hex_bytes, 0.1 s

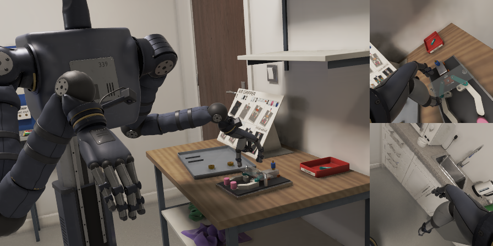R -138 261 634, 0 100 0, 60 0 -80, 96, tips 15 -12 123, 21 106 124, 4 106 125, -13 107 122, -28 104 102. L 199 441 1328, 2 100 -4, -91 1 -41, 67, tips 15 -5 125, 24 -87 125, 6 -87 125, -10 -40 66, -21 -39 59. Base. Camera 524, -2 20 98, 100 9 0

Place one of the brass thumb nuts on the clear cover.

8008008008008008000008008008008008008008008008008008008008008008007157CE79B8007E672568380086080080078B8008007A3800800800800800800800800800800
